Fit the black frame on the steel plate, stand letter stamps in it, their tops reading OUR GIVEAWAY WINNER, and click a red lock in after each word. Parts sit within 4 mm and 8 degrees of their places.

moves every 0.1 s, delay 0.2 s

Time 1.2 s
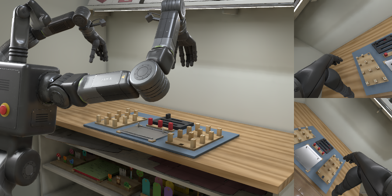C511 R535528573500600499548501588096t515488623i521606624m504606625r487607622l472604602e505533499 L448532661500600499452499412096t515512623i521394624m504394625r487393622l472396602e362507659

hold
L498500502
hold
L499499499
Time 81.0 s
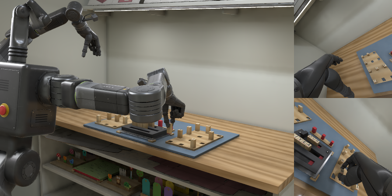C511 R528588589500600500565500576003t515533624i516559626m507544571r490540563l479539557e503548493 L438526668500600500452500412096t515512623i521394624m504394625r487393622l472396602e353508662

R468499540m500500497r500501497l500500498
R469499538
R473499532m500500497r500501498l500501498
R478499525e509496530
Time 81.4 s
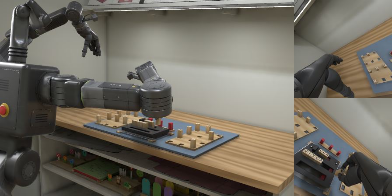C511 R517585605500600499565501576004t515533624i516559625m507544567r490540559l479540554e512548509 L438527668500600500452500412096t515512623i521394624m504394625r487393622l472396602e353508662

R488499513m500500497r500501498
R495498504
R499498500501500500500m500501498r499501499l500501499
R499498499
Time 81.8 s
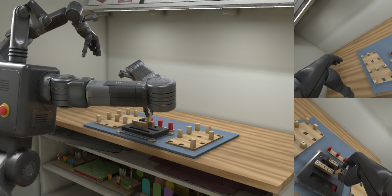C511 R508585616500600499565501576004t515533624i516559625m507544564r490541557l479541552e516547522 L438527668500600500452500412096t515512623i521394624m504394625r487393622l472396602e354508662

hold
R498503500500501499500
R499511500501503498500
R498517499501503497500
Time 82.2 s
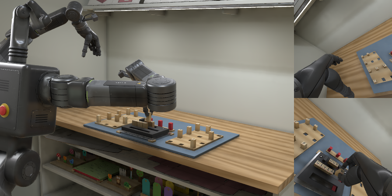C511 R508585616500600500565500576004t515533624i516558625m507545562r490542556l478541551e515547522 L438526668500600500452500412096t515512623i521394624m504394625r487393622l472396602e354508662

R498519499500502498500
R498517500
R497515501
R497513501
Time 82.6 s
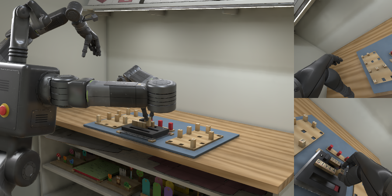C511 R508591616503600501568498573004t515533624i516558625m507545562r490542556l478542551e516548522 L438527668500600500452500412096t515512623i521394624m504394625r487393622l472396602e354508662

R497510501
R499506500
hold
hold
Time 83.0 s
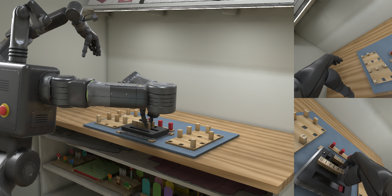C511 R508597616503600500568498573004t515533624i516558625m507545562r490542556l478542551e516550523 L438527668500600500452500412096t515512623i521394624m504394625r487393622l472396602e354508662

R499499500t501508498i501492498r500501500
R499498500t500503499i500497499
Rt500499500i500501500r500499500
Rt500499500r500499500
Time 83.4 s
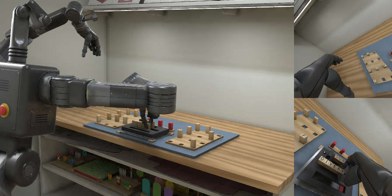C511 R508598616503600500568498573004t515533624i516559625m507545562r490542556l478542551e516550523 L438526668500600500452500412096t515512623i521394624m504394625r487393622l472396602e354508662

R498498499t500498500i500502500
R498497498t500498500
R498492498t500494500i499507500m500500502r500500501l500499501
R498487498r500498503l501498503
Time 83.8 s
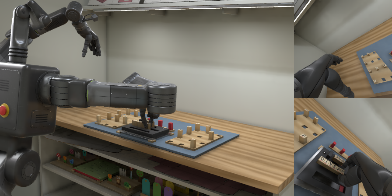C511 R507598616503600500568498573007t514531624i516561626m507545562r490542556l478542551e516550523 L438527668500600500452500412096t515512623i521394624m504394625r487393622l472396602e354508662

R501483495t501497500m500499507r500499506l501498505
R507483490i500502500m499499508r500499504
R518488480500499501500
R528495470m500501503r500500502l500500502
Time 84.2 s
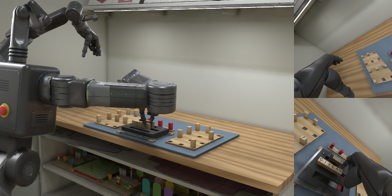C511 R507594615503600501568498573016t515525624i515567626m507545566r490540560l479539554e516549522 L438527668500600500452500412096t515512623i521394624m504394625r487393622l472396602e354508662

R535499463m500500502
R537499460500499500500m500500502r500500502l500500502
R538500459r500500502
R538501459500499500500m500500502r500500502l501500502
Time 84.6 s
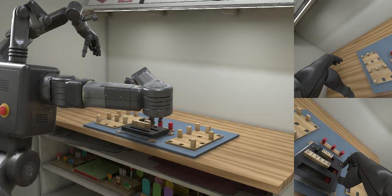C511 R518591604502600500567499574016t515525624i515569626m506544572r490540563l478539557e511549507 L438526668500600500452500412096t515512623i521394624m504394625r487393622l472396602e354508662

R538501460500499500500r500500502
R538500460500499500500e482501475
R538500459e483503478
R536501461500499501500e486503483
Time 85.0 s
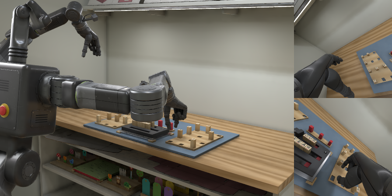C511 R534592588501600500566499575016t515525624i515569626m506544574r490540565l479539559e502548492 L438526668500600500452500412096t515512623i521394624m504394625r487393622l472396602e354508662

R529505468
R520508478
R509505489
R502501496
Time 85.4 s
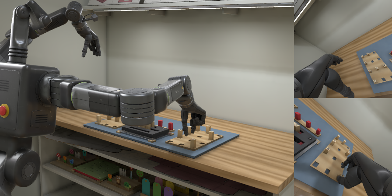C511 R549593572500600500565500576016t515525624i515569626m506544574r490540566l479539560e496549484 L438527668500600500452500412096t515512623i521394624m504394625r487393622l472396602e354508662

hold
hold
hold
hold
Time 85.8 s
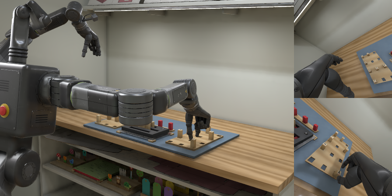C511 R551595569500600500565500576016t515525624i515569626m506544574r490540566l479539560e496548483 L438526668500600500452500412096t515512623i521394624m504394625r487393622l472396602e353508662

R499499501
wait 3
R499505500t500504500i500494500
R498511500
R498511500t500504500i501493499
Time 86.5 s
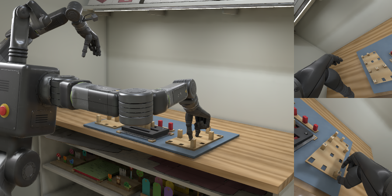C511 R551595570500600500565500576016t515525624i515569626m506544574r490540566l479539560e496548484 L438527668500600500452500412096t515512623i521394624m504394625r487393622l472396602e353508662

R499506499t500504500i501493499
hold
R499498500t500504500i500496500
R499492500t500502499i500499499m500500499
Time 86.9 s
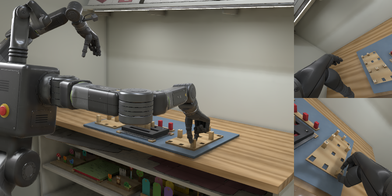C511 R551599570500600500565500576007t515530624i516560625m506544574r490540566l479539560e496548484 L438527668500600500452500412096t515512623i521394624m504394625r487393622l472396602e353508662

R499485500t501507498i501494498m500500497r500500498l500500498
R498475501t501511496i502490496r500500497l500500497
R495468503t501510497m500500497r500500497
R485470514i501490497m500500497r500500497l501500497
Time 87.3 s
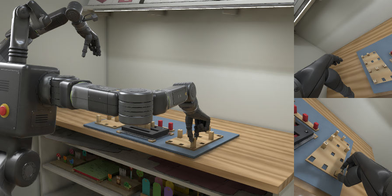C511 R551597570500600500565500576005t515531624i516559625m506544573r490540565l479539559e496548483 L438527668500600500452500412096t515512623i521394624m504394625r487393622l472396602e354508662

R475477526m500500497r500500497
R467487535m500500497r500500497l501501498
R464494539m500500497r500500497l500500498
R462499540
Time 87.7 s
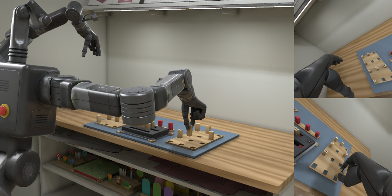C511 R546586575500600500565500576004t516532624i516558625m506544569r490540561l479539555e498548486 L438526668500600500452500412096t515512623i521394624m504394625r487393622l472396602e353508662

R463499539m500500497r500501498l500500498
R462499539
R462499539m500500497r500501498l500501499
R463499538
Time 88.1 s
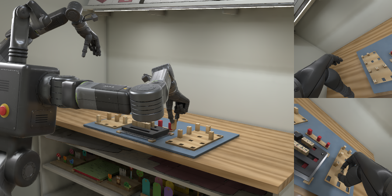C511 R532585591500600500565500576004t516532624i516558625m507544566r490540558l479539553e504548495 L438527668500600500452500412096t515512623i521394624m504394625r487393622l472396602e354508662

R465499536e518498539
R470498531t500510497m500501499r499501499l500501499
R476498523
R486500512
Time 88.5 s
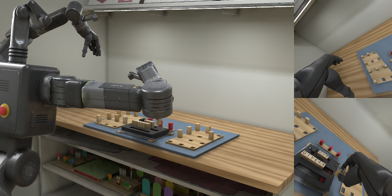C511 R517585607500600500565500576004t516532624i516558625m507544563r490541557l479540552e512548510 L438527668500600500452500412096t515512623i521394624m504394625r487393622l472396602e354508662

R494499505r500502499l500501500
hold
hold
hold
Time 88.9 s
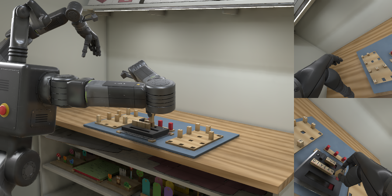C511 R511585613500600500565500576005t515532624i516558625m507545563r490542556l478541551e515547518 L438527668500600500452500412096t515512623i521394624m504394625r487393622l472396602e354508662

R499507499501503500500
R500515499503506499500
R499519500
R498517501
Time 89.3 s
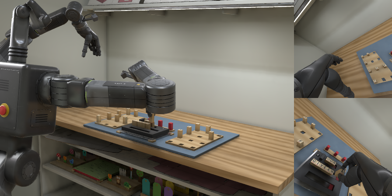C511 R511586613500600501566499575005t515532624i516558625m507545563r490543556l478542551e515548518 L438526668500600500452500412096t515512623i521394624m504394625r487393622l472396602e353508662

R497516501
R497514501
R498511500
R498507500
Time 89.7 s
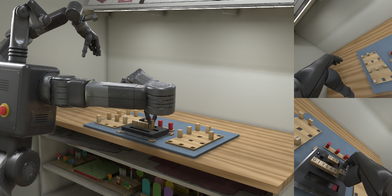C511 R511594614501600503569497572005t515532624i516558625m507545563r490543556l478542551e515549518 L438527668500600500452500412096t515512623i521394624m504394625r487393622l472396602e353508662

R499503500
hold
hold
Rt501505499i501495498
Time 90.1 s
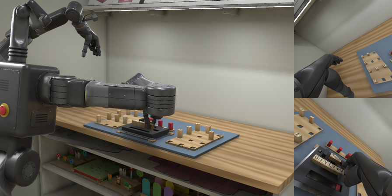C511 R511598614501600503569497572005t515532624i516558625m507545563r490543556l478542551e515550518 L438526668500600500452500412096t515512623i521394624m504394625r487393622l472396602e354508662

R499499500t500501500i500501500
Rt500499500
Rt500499500i500502500
R499498499t500498500i500502500
R498497499t500498500i499503500
R498492498t500495500i499507500m500498503r500498504l501498502
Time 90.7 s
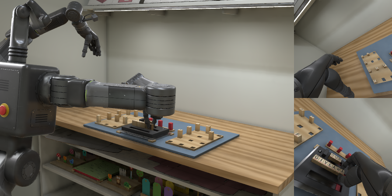C511 R511598614501600503569497572008t514530624i516560625m507545563r490543556l478542551e515550518 L438527668500600500452500412096t515512623i521394624m504394625r487393622l472396602e354508662

R497487500t500496500m500499504l500499503
R497483504t501498500i500505500m500499507r500498507l501498505
R495482512499499500500r500500504
R492488527m500500503r500500504l500500502
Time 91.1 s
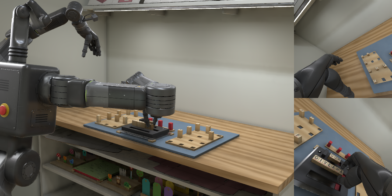C511 R511595614501600503569497572014t514526624i515566625m507544565r490542559l478541553e515550518 L438527668500600500452500412096t515512623i521394624m504394625r487393622l472396602e354508662

R489494541m500500502l500500502
R486498551500499500500m499500502r500500502e505498556
R485500554500499500500m499500502r500500502
R485500555500499500500m500500502l501500501
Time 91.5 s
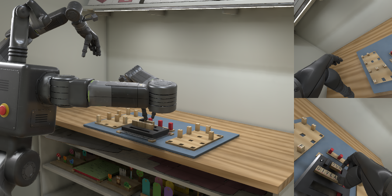C511 R508591624501600502568498573016t515525624i515568625m507544570r490541564l478540557e517550530 L438526668500600500452500412096t515512623i521394624m504394625r487393622l472396602e353508662

R485500554500499500500m500500502r500499501
R485499554m500500502l500500501
R485500554500499499500
R485500555500498499500e481498553
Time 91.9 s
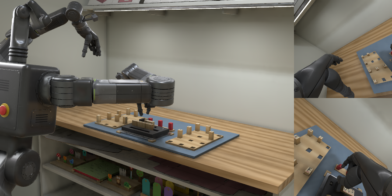C511 R503591646500600501567500574015t515525624i515569625m506543573r490541566l479539559e516549554 L438527668500600500452500412096t515512623i521394624m504394625r487393622l472396602e354508662

R485500556e477497551
R485499556501499500500e473498551
R485501552501499500500e471501547
R488505542e474503537
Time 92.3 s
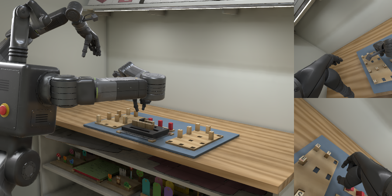C511 R497592669500600500566500575015t515525624i515569625m506543574r490540566l478539559e509549576 L438526668500600500452500412096t515512623i521394624m504394625r487393622l472396602e354508662

R492508529500499499500
R497507514
hold
R500499499501500500500
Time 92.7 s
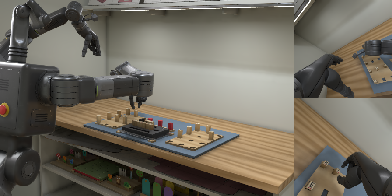C511 R492594687500600499565501576015t515525624i515569625m506543574r490540566l478539559e498549591 L438527669500600500452500412096t515512623i521394624m504394625r487393622l472396602e353507662

hold
hold
hold
R500499499
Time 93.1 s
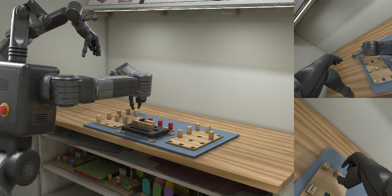C511 R492595688500600500565500576015t515525624i515569625m506543574r490540566l478539559e497550592 L438527668500600500452500412096t515512623i521394624m504394625r487393622l472396602e353508662

hold
hold
R500498499
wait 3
R499506499t500504500i500496500
R499512499
R499512499t500504500i500496500
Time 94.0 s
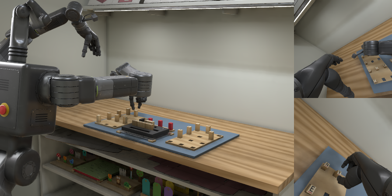C511 R493595688500600500565500576015t515526624i515569625m506543574r490540566l478539559e498550592 L438527668500600500452500412096t515512623i521394624m504394625r487393622l472396602e353508662

R499506499t500503500i500496500
Rt500503500i500496500
R499499499t500503500i500496500
R499492500t500503500i500496500
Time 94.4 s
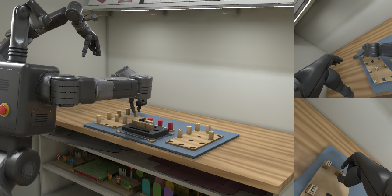C511 R493599688500600500565500576008t515531624i516563625m506543574r490540566l478539559e498552592 L438527668500600500452500412096t515512623i521394624m504394625r487393622l472396602e353508662

R499485500t499503500i500495500
R499474499t500502499i500497499
R501468495t501506498i501493497m500500498r500500498l501500499
R505469480t502511496i502490496m500500497r500500497l501500497e512485485
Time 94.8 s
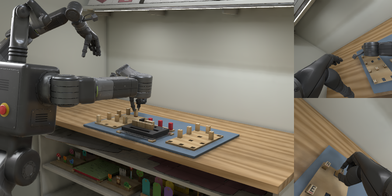C511 R492596688500600500565500576005t515532624i515560626m506543574r490540566l478539559e498551592 L438527668500600500452500412096t515512623i521394624m504394625r487393622l472396602e353508662

R509477465t501511497m500500497r500500497e522488471
R513487453t501511497m500500497r500500497l501500498
R514495449m500500497r500500497l500500498
R514499448m500500497r500500497l500500498
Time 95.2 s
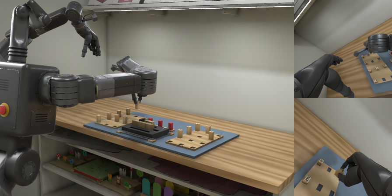C511 R495585679501600500565499576003t515533624i516559625m506544571r490540563l479540556e502546586 L437527668500600500452500412096t515512623i521394624m504394625r487393622l472396602e353508662

R514500448
R514500448m500500497r500501497l500501498
R514500448
R513499449m500500497r500501498l500501498e511499449
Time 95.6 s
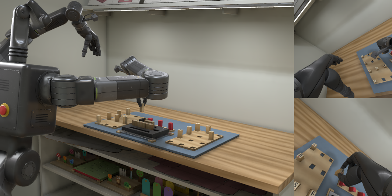C511 R501585658500600500565499576003t515533624i516559625m506544568r490540560l479540554e512546567 L438526668500600500452500412096t515512623i521394624m504394625r487393622l472396602e354508662

R513499449
R513499449m500501497r500501498l500501498
R514500449500501500500
R513499450
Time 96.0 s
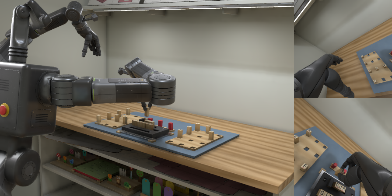C511 R507585637500600500565499576003t515533624i516559625m506544565r490541557l478541552e517547546 L438526668500600500452500412096t515512623i521394624m504394625r487393622l472396602e354508662

R512499452r499502499
R510499460
R508499469
R504499483
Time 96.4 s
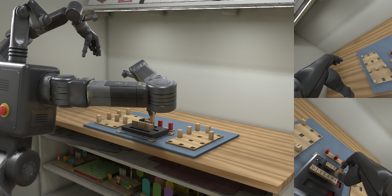C511 R513585617501600501565499576004t515533624i516559625m506545563r490543556l478542551e516548524 L438526668500600500452500412096t515512623i521394624m504394625r487393622l472396602e353508662

hold
R499499499499500500500
hold
hold
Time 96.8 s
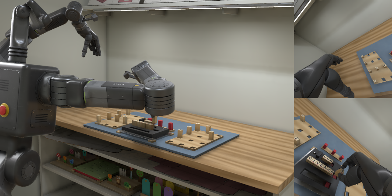C511 R514585611500600501565499576004t515533624i516559625m506545563r490543555l478542551e514548514 L438527668500600500452500412096t515512623i521394624m504394625r487393622l472396602e353508662

R499505499501502499500
R498513499502504498500
R497518500501504498500
R496517501
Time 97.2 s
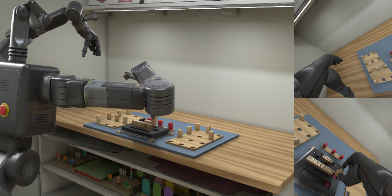C511 R515587610501600501567499575004t515533624i516559625m506545563r490543555l478542551e514548514 L438527668500600500452500412096t515512623i521394624m504394625r487393622l472396602e353508662

R497515502
R498515501
R498512500
R498509500
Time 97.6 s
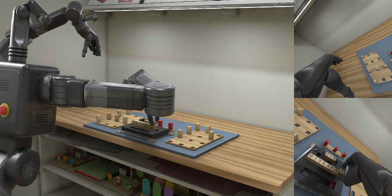C511 R514594611502600501568498573004t515533624i516559625m506545563r490543555l478542551e514549515 L438527668500600500452500412096t515512623i521394624m504394625r487393622l472396602e353508662

R499504500
hold
hold
Rt501505499i500495499
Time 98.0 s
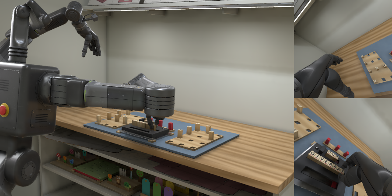C511 R514598611503600501568497573004t515533624i516559625m506545563r490543555l478542551e514550515 L438526668500600500452500412096t515512623i521394624m504394625r487393622l472396602e353508662

R499499499t500499500i500499500
Ri500501500
Rt500499500i500502500
R499498500t500498500i500502500
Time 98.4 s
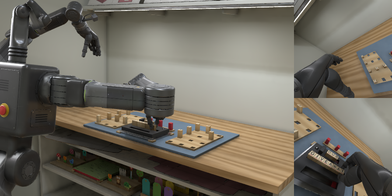C511 R514598611502600501568497573006t515532624i516560625m506545563r490543555l478542551e514550515 L438527668500600500452500412096t515512623i521394624m504394625r487393622l472396602e354508662

R498496500t500497500i500503500
R498491500t500495500i500505500m500499504r500498504l500499503
R499487499i499505500
R504483498i499504500m500499508r500498507l501498506
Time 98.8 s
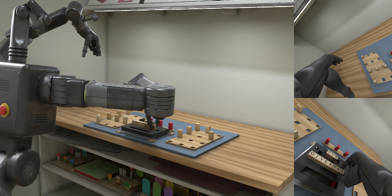C511 R514597611502600501568498573010t515529624i516563625m506545563r490543556l478542551e514550515 L438527668500600500452500412096t515512623i521394624m504394625r487393622l472396602e354508662

R511483497500499500500l501499504
R525488494m500501504r500500504l500500503
R537494491500499500500m500500502r500500502l500500502
R547498488500499501500t500499500m500500502r500500502
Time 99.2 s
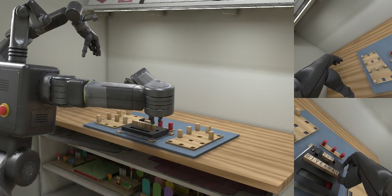C511 R517591610502600501568498573015t515526624i515568625m507543571r490540563l478540557e513549514 L438527668500600500452500412096t515512623i521394624m504394625r487393622l472396602e353508662

R550500487m500500502r500500502
R552501487500499500500m500500502l501500501
R552500487500499500500
R551500487500499500500
